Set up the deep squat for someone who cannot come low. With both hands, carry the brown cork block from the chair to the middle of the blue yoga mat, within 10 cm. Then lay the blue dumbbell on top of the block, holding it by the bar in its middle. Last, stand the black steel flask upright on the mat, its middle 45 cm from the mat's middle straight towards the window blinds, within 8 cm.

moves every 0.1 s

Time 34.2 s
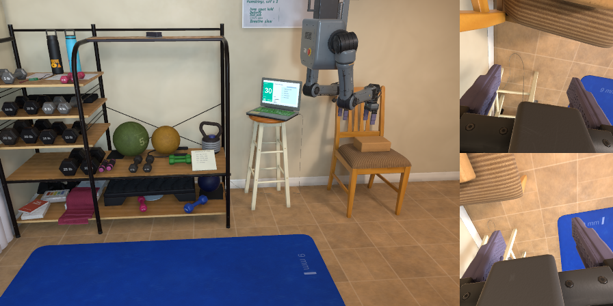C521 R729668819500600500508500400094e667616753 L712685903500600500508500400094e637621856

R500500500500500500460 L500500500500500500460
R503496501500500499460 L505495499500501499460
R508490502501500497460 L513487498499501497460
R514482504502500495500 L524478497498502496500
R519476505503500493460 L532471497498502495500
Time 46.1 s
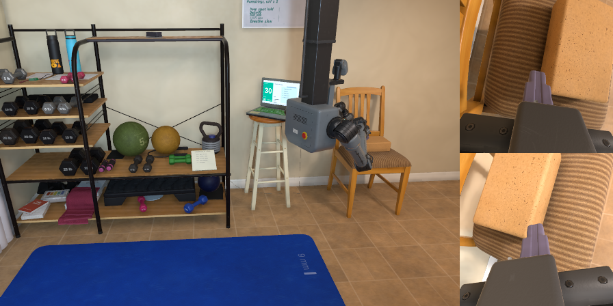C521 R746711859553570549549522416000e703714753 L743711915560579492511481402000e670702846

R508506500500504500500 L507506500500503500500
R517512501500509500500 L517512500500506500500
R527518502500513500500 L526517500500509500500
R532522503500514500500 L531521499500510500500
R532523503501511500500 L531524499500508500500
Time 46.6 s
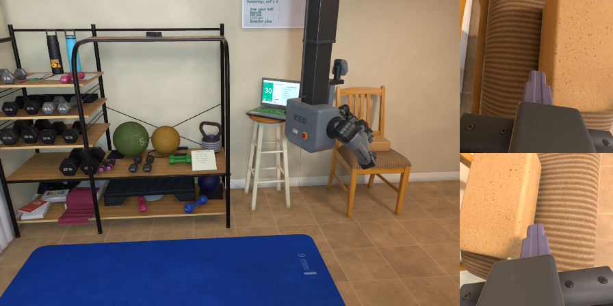C521 R757718859561570538533521408000e709709754 L753718914558580484498481402000e672698852

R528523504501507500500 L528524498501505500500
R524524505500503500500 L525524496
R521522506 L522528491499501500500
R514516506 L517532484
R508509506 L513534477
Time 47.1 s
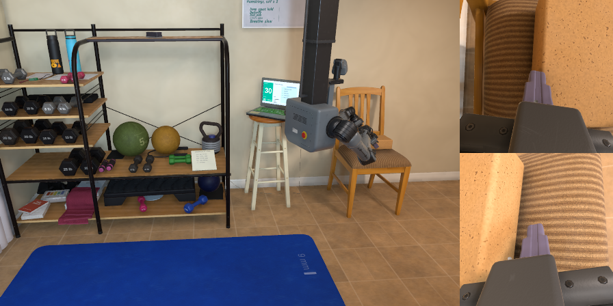C521 R770730865563570535527522406000e709705758 L765722917559579482493483402000e672692859

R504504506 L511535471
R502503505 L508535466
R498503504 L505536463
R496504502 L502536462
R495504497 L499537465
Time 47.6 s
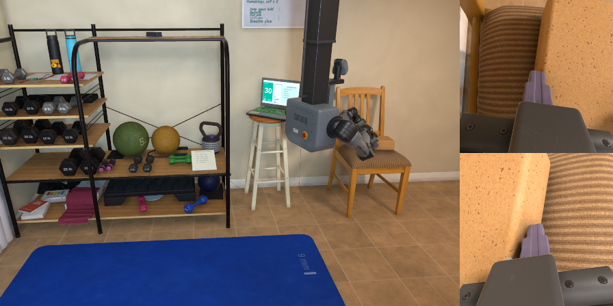C521 R772730872563569534526522406000e708701765 L769722913561578485495485401000e673695855

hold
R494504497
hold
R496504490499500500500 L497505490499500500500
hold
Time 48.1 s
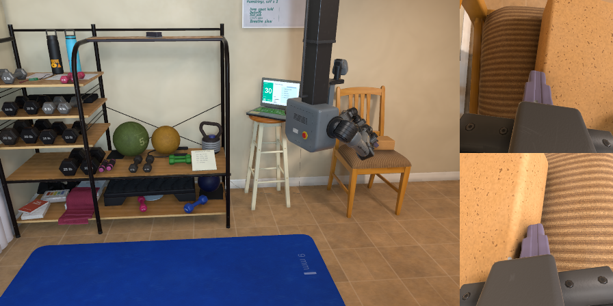C521 R772730871564569533525522406000e708700765 L768721913561578487495487401000e673696854

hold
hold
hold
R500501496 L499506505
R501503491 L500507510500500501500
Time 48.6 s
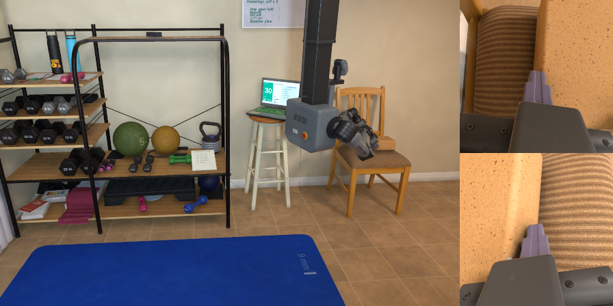C521 R772731868564570533525521406000e708701765 L768721912562577486495486401000e673694855

R501503489 L501509511499501502500
R500501489501500500500 L502513509498503503500
R500500490 L503516506497503504500
R500500490500501501500 L503519502497503505500
R500500492 L501519497
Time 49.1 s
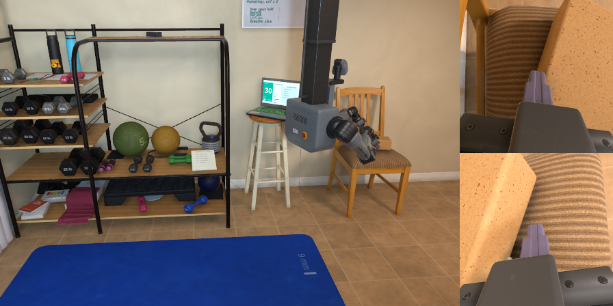C521 R772731864564570533525522406000e709704760 L770722919558579480491482402000e673684867

R500501495500500500500
hold
hold
hold
hold
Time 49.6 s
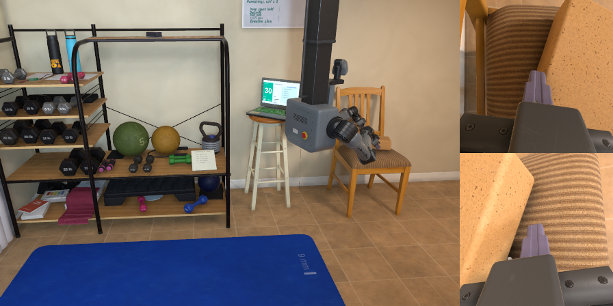C521 R773731864564569533525523406000e709705759 L770722919557579479490481402000e673684867

R498501496
R498502494
hold
hold
hold
L498509495
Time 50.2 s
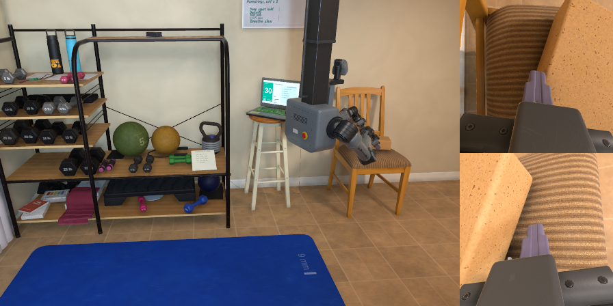C521 R772731863564569533525523406000e709705758 L770722919557579479490481402000e673684867

L495500498
L491490499500500501500
L487482501
L485482501
L486485500
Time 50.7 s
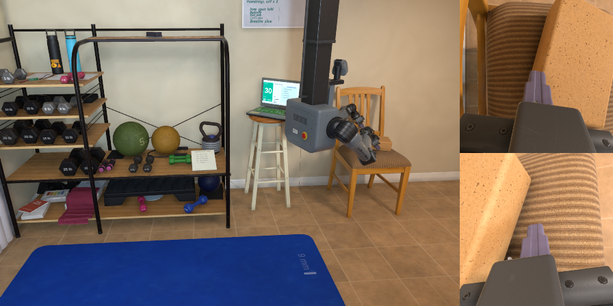C521 R772731862564570533525523406000e709705758 L765716918556580479491481402000e674686864

L491492499
hold
hold
hold
hold
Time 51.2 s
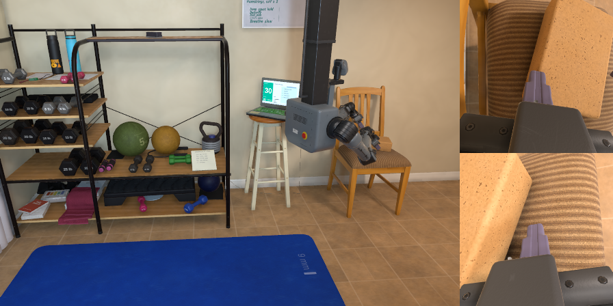C521 R772731862564570533525522406000e709705758 L762714918556580479491481402000e674687862

hold
R499501499 L499500499
R497501498 L497501498 B503501500
R495500497 L494501497 B506502499
R494499497 L493500497 B508502498
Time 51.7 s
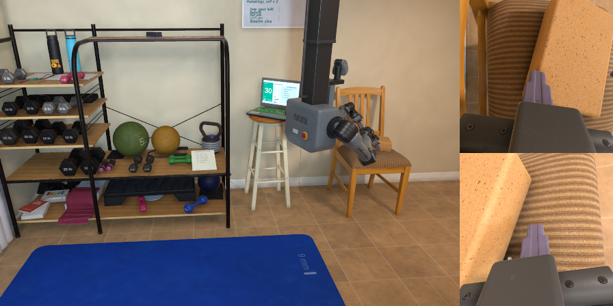C521 R772732862564570533524522406000e710706758 L762714918556580479491481402000e675689862

R492499497 L492499496 B510503498
R490500495500499500500 L489500494 B512503498
R488501493 L487501493500499500500 B513503498
R488501493 L487501492 B514504497
R488500493 L488500493 B514504497
